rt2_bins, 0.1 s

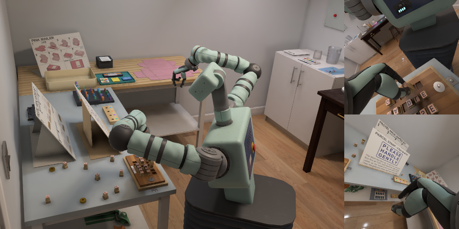R 398 -401 303, 0 0 -100, 100 0 0, 10, tips 13 23 104, 13 55 105, 5 36 62. L 395 -9 90, 1 25 -97, 67 72 19, 2, tips 12 -29 105, 13 -51 105, 6 -37 56. Base. Camera -40 1249 970, 24 -86 -44, -95 -29 5

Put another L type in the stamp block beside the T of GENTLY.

0 128 128 128 128 128 128 221 128 128 128 128 128 128 128 128 128 126 126 126 128 129 120 255 128 128 128 128 128 128 128 128 128 128 128 128
